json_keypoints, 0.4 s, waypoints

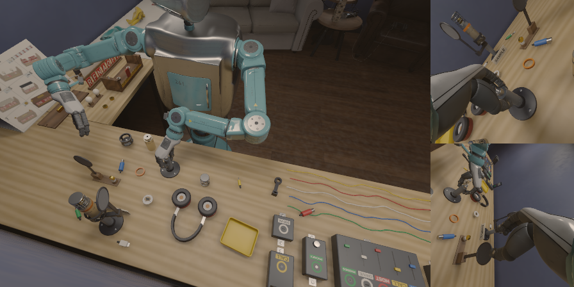R 489 -295 251, 39 3 -92, 43 88 21, 46, tips 15 16 124, 21 77 126, 4 78 126. L 442 -9 77, 0 1 -100, -94 35 1, 16, tips 15 -28 124, 22 -63 125, 4 -56 125. Base. Camera 834 302 823, -58 -15 -80, -26 97 0
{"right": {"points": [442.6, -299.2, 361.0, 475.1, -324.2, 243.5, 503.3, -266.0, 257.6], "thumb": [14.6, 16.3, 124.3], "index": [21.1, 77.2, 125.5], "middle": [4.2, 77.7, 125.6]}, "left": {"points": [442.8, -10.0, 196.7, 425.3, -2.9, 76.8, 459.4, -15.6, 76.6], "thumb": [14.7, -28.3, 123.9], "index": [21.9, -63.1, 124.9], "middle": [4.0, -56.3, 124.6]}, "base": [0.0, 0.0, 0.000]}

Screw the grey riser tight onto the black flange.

{"right": {"points": [442.5, -299.0, 360.6, 475.3, -323.8, 243.1, 503.7, -265.7, 257.4], "thumb": [14.7, 16.0, 124.4], "index": [21.1, 77.3, 125.6], "middle": [4.2, 77.8, 125.6]}, "left": {"points": [442.3, -12.3, 195.7, 437.5, -1.1, 75.8, 446.6, -21.6, 75.6], "thumb": [18.7, -57.4, 111.9], "index": [20.2, -43.1, 116.9], "middle": [5.0, -48.3, 120.6]}, "base": [-0.3, 0.2, 0.000]}
